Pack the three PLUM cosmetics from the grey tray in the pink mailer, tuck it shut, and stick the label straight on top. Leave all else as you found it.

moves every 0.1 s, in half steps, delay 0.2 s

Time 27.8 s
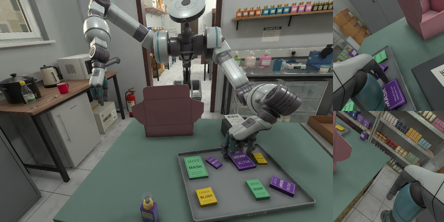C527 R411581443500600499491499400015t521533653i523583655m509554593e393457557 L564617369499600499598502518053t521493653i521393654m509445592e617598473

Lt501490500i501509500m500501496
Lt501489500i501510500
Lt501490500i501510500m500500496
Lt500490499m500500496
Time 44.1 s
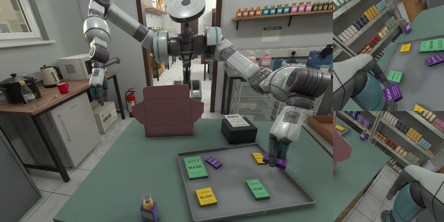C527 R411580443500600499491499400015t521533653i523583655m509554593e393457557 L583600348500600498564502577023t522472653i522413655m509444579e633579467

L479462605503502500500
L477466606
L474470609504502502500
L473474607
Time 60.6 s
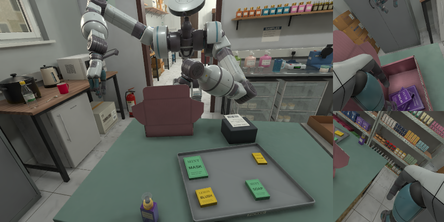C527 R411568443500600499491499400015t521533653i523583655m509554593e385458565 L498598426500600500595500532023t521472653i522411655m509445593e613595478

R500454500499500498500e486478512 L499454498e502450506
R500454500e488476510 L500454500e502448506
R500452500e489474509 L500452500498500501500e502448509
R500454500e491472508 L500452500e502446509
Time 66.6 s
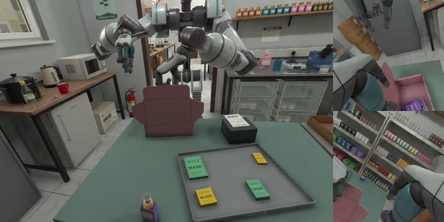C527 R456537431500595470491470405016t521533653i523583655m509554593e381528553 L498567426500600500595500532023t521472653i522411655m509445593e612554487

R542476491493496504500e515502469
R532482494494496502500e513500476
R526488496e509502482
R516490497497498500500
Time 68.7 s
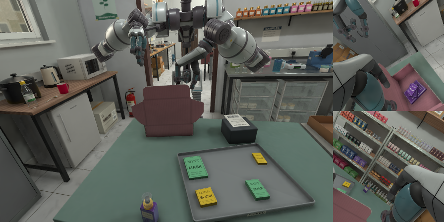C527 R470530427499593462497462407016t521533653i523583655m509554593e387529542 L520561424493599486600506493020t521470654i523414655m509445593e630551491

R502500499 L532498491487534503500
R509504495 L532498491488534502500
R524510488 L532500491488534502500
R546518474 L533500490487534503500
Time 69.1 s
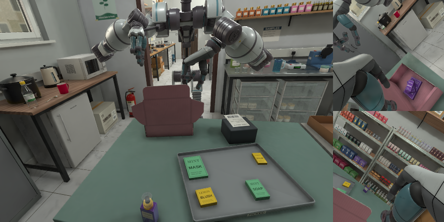C527 R470530427499593462497462407016t521533653i523583655m509554593e387529541 L527561422486597479594507468020t521470654i523414655m509445593e634550491

R566526463 L535502489487534503500
R580534456 L538504486487534503500
R583540453e566532436 L537506485487534503500
R579546457500498503500 L533514483488532502500
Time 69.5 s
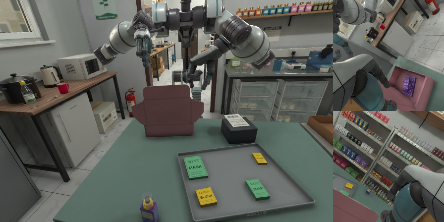C527 R479533423500593463497463407016t521533653i523583655m509554593e394534534 L533560420477594475583505445020t521470654i523414655m509445593e636548491

R565546466 L525520484490528501500
R540542479 L512526487493518501500
R516532491 L501524489497508500500
R504516499499500498500 L496514495
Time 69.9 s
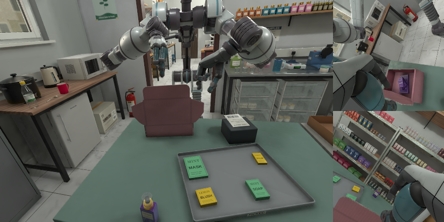C527 R495542413499593463498463407016t521533653i523583655m509554593e407541522 L540563417469591473568501427020t521470654i523414655m509445593e637546491

hold
hold
L502502499500500500500
L502502499
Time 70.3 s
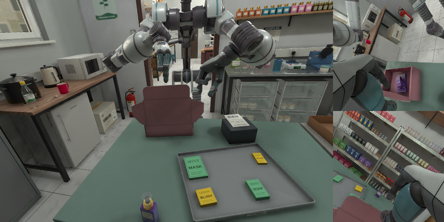C527 R497546412499593463498463407016t521533653i523583655m509554593e409544522 L540566415468591473565500424020t521470654i523414655m509445593e636547490

R499504498
R497512500
R498526501
R498540501
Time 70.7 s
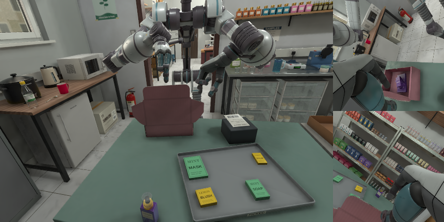C527 R497546412499593463498463407016t521533653i523583655m509554593e409544522 L540567415468591473565500424020t521470654i523414655m509445593e636547490

R498546501e497514515
R498542501e496512514
R498534501497500500500t500501500i500498500e498512513
R500522506490500501500t500505500i501495500
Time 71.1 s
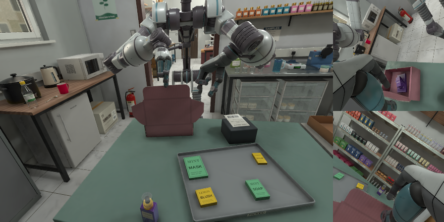C527 R497554412499593463498463407016t521533653i523583655m509554593e409546525 L540567415468591473565500424020t521470654i523414655m509445593e636547490

R501508510483500501500i501495500
R502504514479500500500i501495500
R502506514476500499500t500503500i500495500
R499506514477500501500t500503500i500495500
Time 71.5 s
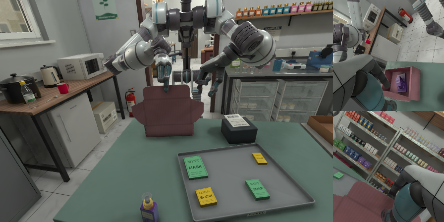C527 R497558413499591459498459409011t521535653i523580655m509554593e408550528 L540567415468591473565500424020t521470654i523414655m509445593e636547490

R499506514476500502500t500503500i501495500
R500506516474500501500t500503500i500499500
R501510517474500501500t500503500i500501500
R501510517474500501500t500504501
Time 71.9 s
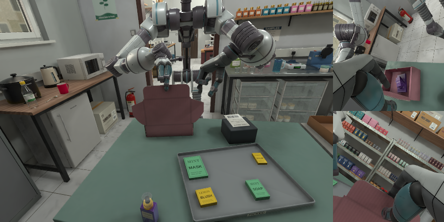C527 R497559415498582442498442418003t522540653i524574655m509554593e406555536 L540566415468591473565500424020t521470654i523414655m509445593e636547490

R500510518473500499500e501528544
R500512518472500500500t500505500
R500514516472500500500t500506500
R501516517470500502500t499503499i500496499
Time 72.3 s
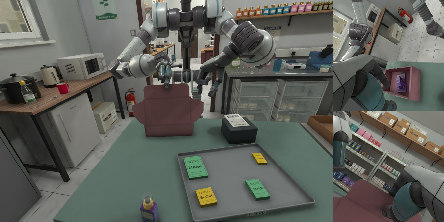C527 R497560418499570428498428430001t522544654i524575655m509554593e406561545 L540567415468591473565500424020t521470654i523414655m509445593e636547490

R500518518469500500500t500506498i501489497m500500498
R500522518467500502500t501511496i503483495m500499496e516538547
R499526517467500502500t502513495i503482494e518536543
R499530514467500502500i502485495m500500496e520534539
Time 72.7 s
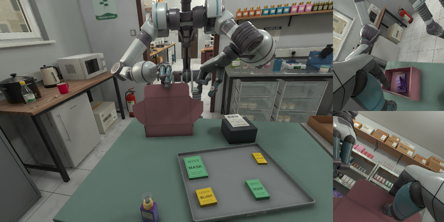C527 R497561422498553415499415447000t521547654i523576655m509554592e408569555 L540567415468591473565500424020t521470654i523414655m509445593e636547490

R499532511469500500500t501512496m500500496e524530532
R499534508470500502500m500500496e521524522
R500534506472500500500m500500496
R501536504474500501500t501509497m500500496
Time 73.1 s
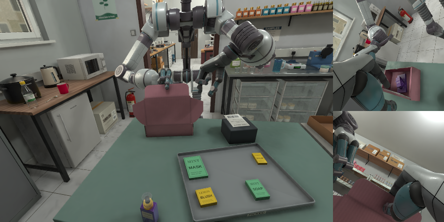C527 R497564426498533406499406467000t522550652i524572654m509554587e411575563 L540566415468591473565500424020t521470654i523414655m509445593e636547490

R501532502477500501500t501506498i502487496m500500496
R502532499484500500500i502486496m500500497
R500532497493500501500m500501497
R500526494500500500500
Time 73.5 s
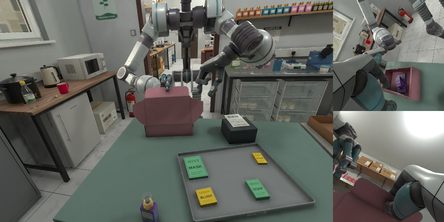C527 R497568427498516401500401484000t522553651i524572654m509554583e415578565 L540566415468591473565500424020t521470654i523414655m509445593e636547490

R499522493507500499500t501504498i502491497
R499522496511502501500t500502499i500497499m500500501
R497522497514502501500t500501500i500501500m500499501
R497520497514500501500t500501500m500499501
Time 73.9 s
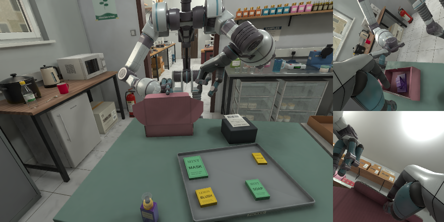C527 R497572427499511401500401489000t522552652i524571654m509555579e416579565 L540566415468591473565500424020t521470654i523414655m509445593e636547490

R497518497514500498500t500499500i500498499
R499514498514500498500i500497499
R497512500516502500500t500497500i500497499
R497510500516502500500t500489500i500500498m500500503
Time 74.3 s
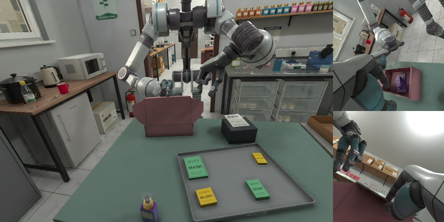C527 R497575427498519402500402481000t522552652i524578655m509554580e415579566 L540566415468591473565500424020t521470654i523414655m509445593e636547490

R496508501516500500500t500481500i500504498m500500505
R496502501516500500500t499482501i499507498
R495496504516502500500t499489501i499505499m500500508
R497490505517502499500t500496501m500500508
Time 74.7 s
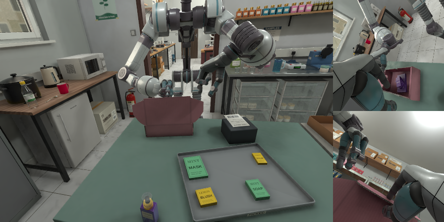C527 R497577428498530405500405470008t522541652i523585655m509554583e414579568 L540566415468591473565500424020t521470654i523414655m509445593e636547490

R496484508517500499500
R496476508517500499500
R495470507518502500500i500497500e478478487
R497462505518502500500i500496500
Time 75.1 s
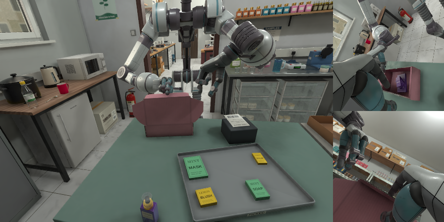C527 R497575430499540408500408460023t521530653i522593654m509554592e412577569 L540566415468591473565500424020t521470654i523414655m509445593e636547490

R498458504518500500500
R501460507520500499500i500497501
R501458507520500499500i500499501
R501456510520500499500e480470467
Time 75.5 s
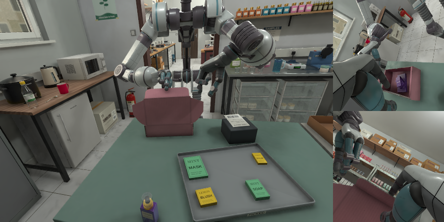C527 R497569431498550413499413450022t521530653i522590654m509554592e408573566 L540566415468591473565500424020t521470654i523414655m509445593e636547490

R501458510518500500500e480468467
R501474507i500499500
Ri500498500
hold
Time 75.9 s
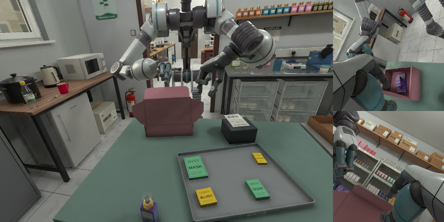C527 R497561434498562421499421438021t521530653i522589655m509554592e404567560 L540566415468591473565500424020t521470654i523414655m509445593e636547490

Ri500498500
R500498500
R500496503501496502500
R498492507501492504500
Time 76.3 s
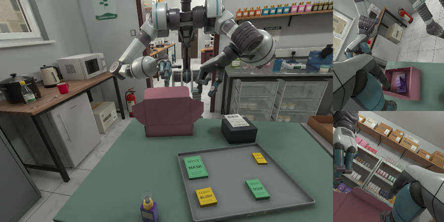C527 R497559434498564423499423436020t521530653i522587655m509554592e404566559 L540567415468591473565500424020t521470654i523414655m509445593e636547490

R490484513501484510500
R483480517499476514500
R473480512500470516500
R468484506500468516500
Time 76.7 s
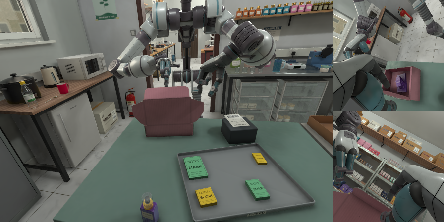C527 R496557436500564423506423436020t521530653i522586655m509554592e400562560 L540567415468591473565500424020t521470654i523414655m509445593e636547490

R465488498499466517500
R464494494499466517500e440408519
R465496493500466518500
R467498492501466517500
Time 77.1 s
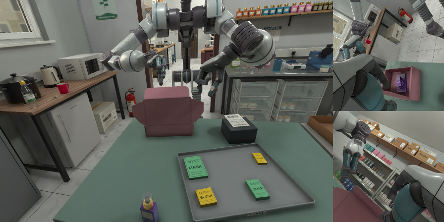C527 R491554438509564424529425440020t521530653i522586655m509554592e386546564 L540566415468591473565500424020t521470654i523414655m509445593e636547490

R468498490501466517500
R470498489500466518500
R471498490499468517500
R473500489500470516500
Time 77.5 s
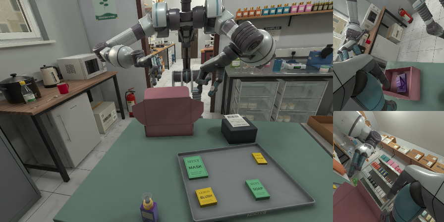C527 R485553436517565426549429449020t521530653i522586655m509554592e377529567 L540566415468591473565500424020t521470654i523414655m509445593e636547490

R477502491502472514500
R479498491500476513500
R482500494501480510500
R484500493501480510500
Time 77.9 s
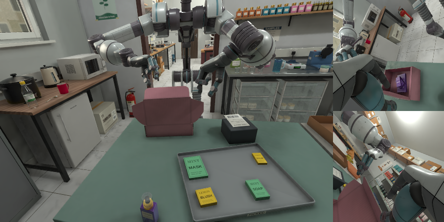C527 R480553434525567430569437464020t521530653i522586655m509554592e373514564 L540566415468591473565500424020t521470654i523414655m509445593e636547490

R482500491500478513500
R479500491502476514500e501442473
R478502490502474514500e502452475
R477504488501470517500e507458468
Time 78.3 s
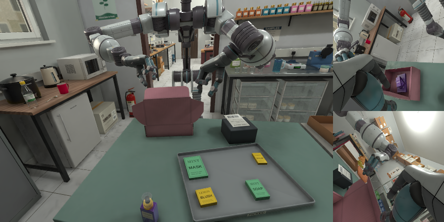C527 R476553433530569434578443476020t521530653i522586655m509554592e372502560 L540566415468591473565500424020t521470654i523414655m509445593e636547490

R476504487500468518500e509462464
R476502487501468520500e512468461
R476506487501468520500e513476460
R479504484500468518500e516480457
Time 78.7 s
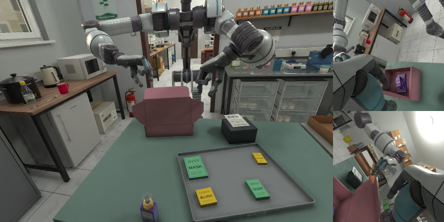C527 R471554431534572440588453493020t521530653i522586655m509554592e373494554 L540566415468591473565500424020t521470654i523414655m509445593e636547490

R479504484500468518500
R479504484501468520500
R477508485501468520500
R477506483500468518500
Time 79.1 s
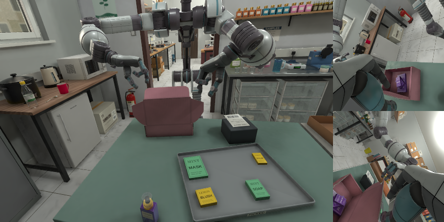C527 R467555429537576447592464512020t521530653i522586655m509554592e376489546 L540566415468591473565500424020t521470654i523414655m509445593e636547490

R479508481500468518500
R480508480501468520500
R482510481501468520500
R482512479500468518500
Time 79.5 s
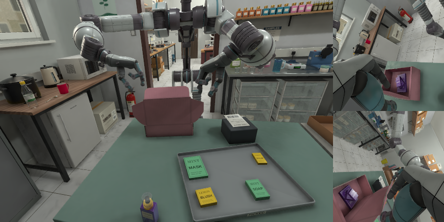C527 R461557426537582456591478536020t521530653i522586655m509554592e380487536 L540567415468591473565500424020t521470654i523414655m509445593e636547490

R482518479500468518500
R482520479498468520500
R486522478498470520500
R491526477499472517500
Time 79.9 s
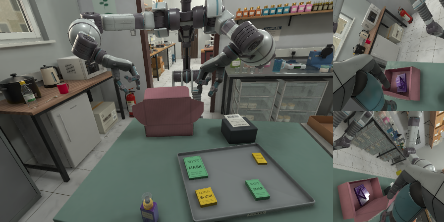C527 R456559422535587465582490557020t521530653i522586655m509554592e387485525 L540567415468591473565500424020t521470654i523414655m509445593e636547490

R497526481500480513500
R502526487501488507500e525500471
R505518493
hold
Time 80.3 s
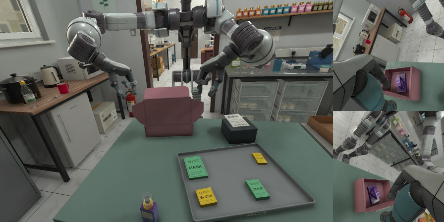C527 R453564418532590471570499572020t521530653i522586655m509554592e395485515 L540567415468591473565500424020t521470654i523414655m509445593e636547490

R502500499498500501500
hold
hold
R502508499 L497508500
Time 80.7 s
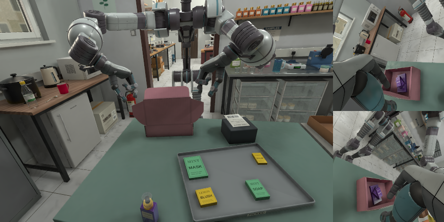C527 R454566417531591471568500573020t521530653i522586655m509554592e397485513 L540566415468591473565500424020t521470654i523414655m509445593e636547490

R505516496 L495516497497500500500
R509528495497500500500 L489528493
R514538491496500501500 L486536493496500501500
R515542493496500501500 L484542493496500501500
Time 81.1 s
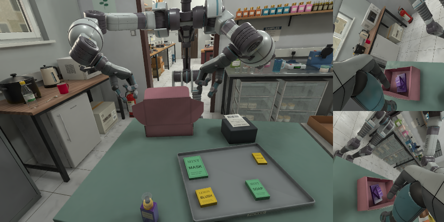C527 R454568417531591471568500573020t521530653i522586655m509554592e397486512 L540568415468591472565500424020t521470654i523414655m509445593e636547491

R516542491494500500500 L484544493494500500500
R512536492494500500500 L486536493
R509530495t500501500i500498500 L489528496497498500500t500498500i500501500
R506518498497500500500t500504500i501494500 L493518498496498501500t500494500i500505500
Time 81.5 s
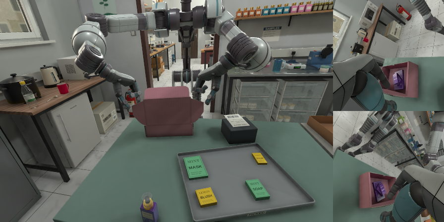C527 R457576415531590468568503573020t521530653i522586655m509554592e399490511 L537576413468590470565498424020t521470654i523414655m509445593e633551492

R504512502497502500500t500505500i501494500 L497512503t500494500
R501508504t500505500i501494500 L497508505498498501500t500494500i500505500
R501504507499504498500t500504500i501494500 L498504507498496501500t500495500i501505500
R502502509497506497500t500504500i501494500 L498502507497496503500t500495500i501505500
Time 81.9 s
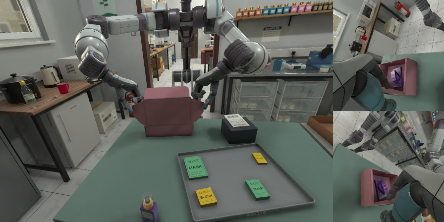C527 R459581414531589466568504573014t522533653i523581655m509554592e400492510 L535581413468589467566496425014t521466654i523418655m509445593e632553493

R502502509497506497500t500504500i501494500 L499502508497494503500t500495500i501505500
R504500507497506497500t499505500i500494500 L498500510498492504500t500495500i500505500
R505500509496508495500t499505500i500494500 L498500510498492504500t500500499i500505500
R503502510495510497500t500505500i501494500 L496502511495492504500i501505500
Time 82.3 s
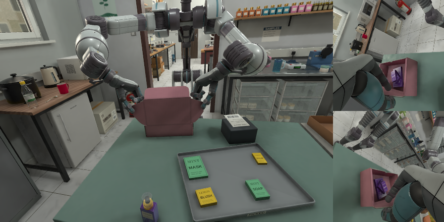C527 R459581416531588464571504571006t522537653i524575655m509554593e397493513 L534581414468588465568496426006t521461654i524423655m509445593e634554495

R502502512495510497500t501501500i501495500 L495502512495490504500i501505500
R502502512496512495500t501506498i501494498m500501499 L495502512495488504500i501505500
R505502512496512495500t502513496i502488495m500500497 L496504511495488504500i500505500
R506502510495512497500t502519494i503484493m500499496 L495502510495488504500t500496500i500503499m500500499
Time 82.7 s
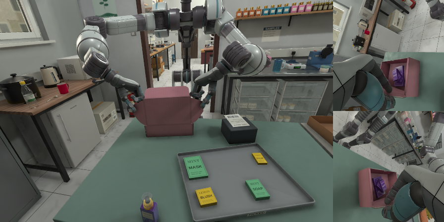C527 R460582417530586459576505565000t521541654i525569656m509554593e393493517 L534582416468586461573496432003t521461653i525430655m509445593e637557498

R506502510495514497500t501517494m500500496 L493502511495486504500t501491498i501507497m500500497e520510520
R509502514493518495500t501516495i502484494m500500496e478496529 L493502514494482505500t502486496i502510495m500501496
R510502515492522494500m500500496 L492502515492480506500t502484495i502511495m500500496
R513502515490526495500m500500496 L489502518492474506500t501484495i502512495m500500496
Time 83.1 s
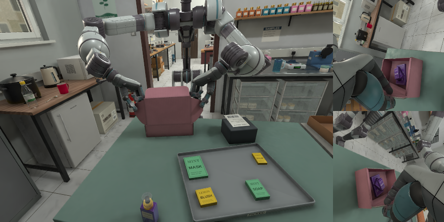C527 R460582419529584454581505559000t522545653i526566655m509554589e389493523 L533582418470584456578496438001t521461653i525434655m509445592e640560503

R514504517490530495500m500500496 L486504517490470506500m500500496
R514504517489534493500 L483504517490466506500m500500496
R516504515488534492500t501516495m500500497 L483506517488464508500m500500496
R517506514486536493500 L482506516488464508500i502512495m500500496
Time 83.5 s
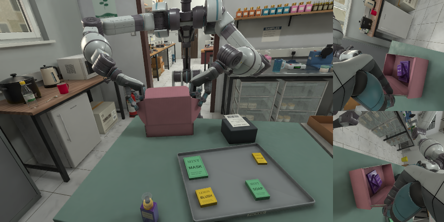C527 R462582422523581446590505544000t522545652i525565654m509554584e384493530 L532582420475581447588496452000t522457652i525436653m509445587e644564509

R519506513488536495500m500501498 L480506514487464506500m500500496
R522506510488534495500 L479506512487464506500
R523508509488534495500m500502498 L478508511488466505500m500499498
R523508509488532495500 L479508510488468505500t500487496
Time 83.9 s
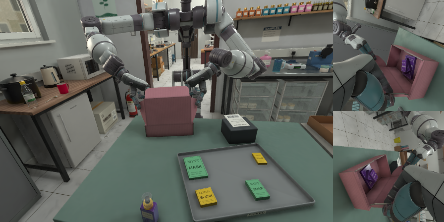C527 R465583425509574434599503516000t522546652i525565654m509554580e380490537 L529583423488575434598498479000t522456652i525437653m509445581e643571518

R524506506488528495500e537414445 L480506507488470505500m500499499
R518506503487526498500e538436449 L481508506488472505500
R514506504489526499500e530464461 L481508506487474503500
R510508505489520499500 L482510507486478502500
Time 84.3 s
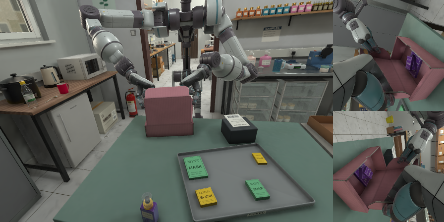C527 R469584427497569428600499496000t523547652i525565654m509556578e384476531 L525584425499570428600500499000t522455652i525437653m509445579e635582526

R508514509486514499500t499513496i503484494 L486514509486484502500
R506516513479508500500e485552513 L492516512480492501500
R506522516474502501500e470582533 L496522517474496501500
R502528521470498502500e466600547 L498528520470500499500
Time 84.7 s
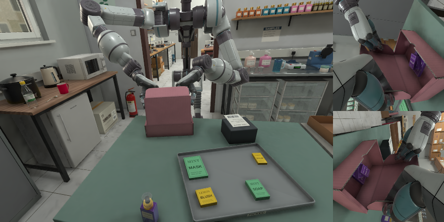C527 R471584428487563424598496480000t523547652i525565655m509556578e387473526 L523584427510563423599504516000t523455652i525437653m509444579e626590535

R500532521467498502500e472606550 L498532520467500499500
R498534520467496502500e480600548 L500534518466502500500
R497536521470494502500e487590543 L503536519469504500500
R496532517471492503500e490576537 L504534515472506498500
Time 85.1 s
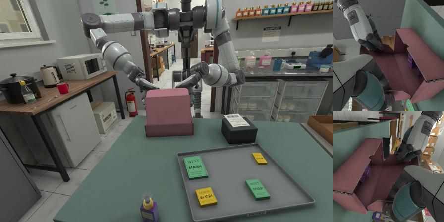C527 R472588432485545412597491479000t523547652i525565655m509556578e382491534 L522588431511546412598508517000t523455651i525437653m509444579e626595549

R496534514475492505500e495566531 L505534512475508495500
R495528510478492505500e501550520 L505528509478506495500
R496524508481494506500 L505524506481506496500
R497522505484494506500 L504522505485506494500
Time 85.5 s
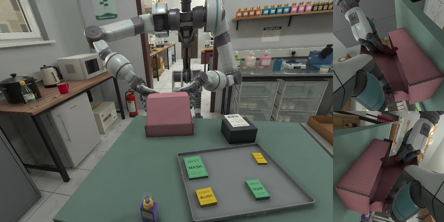C527 R472593435488527405598490485000t523547652i525565655m509556578e379507542 L522593434508527404599510511000t523455651i525436653m509444579e627598563

R498522504487494506500 L503522503488506495500
R498514501 L503514500492502496500
R500508500497498503500
hold
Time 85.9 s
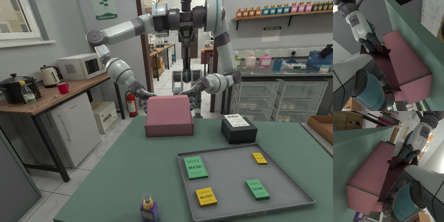C527 R471597437492515402599491490000t523547652i525565655m509556578e380512543 L523597436504516401599509505000t523454651i525436653m509444579e628599569

hold
Rt499511496i502486494 Lt498488496i502513495
Rt500504499i501494498
Rt500499500i500501500
